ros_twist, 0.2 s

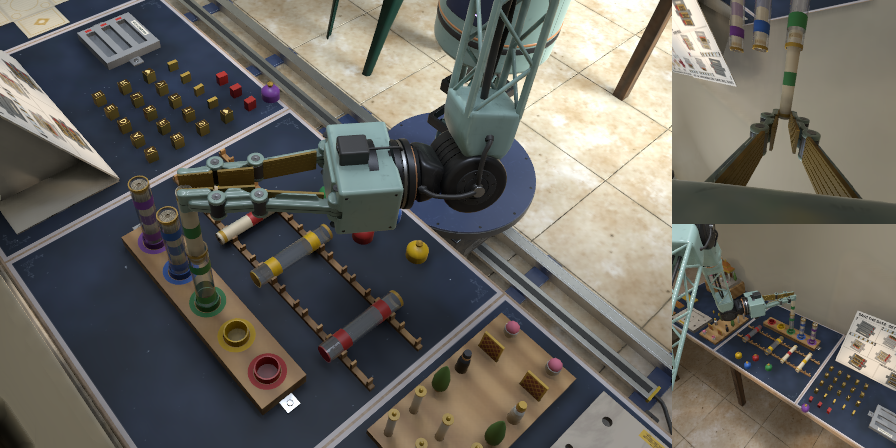R 967 235 287, 84 -55 1, 55 84 1, 20. Base. Camera 1202 711 896, -43 -43 -79, -75 66 5

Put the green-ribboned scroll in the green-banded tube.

twist: {linear: {x: 0.000, y: 0.001, z: -0.109}, angular: {x: 0.00, y: 0.00, z: 0.00}}
gripper: {position: 0.011}
cmd_vel: {linear: {x: 0.000, y: 0.000}, angular: {z: 0.00}}
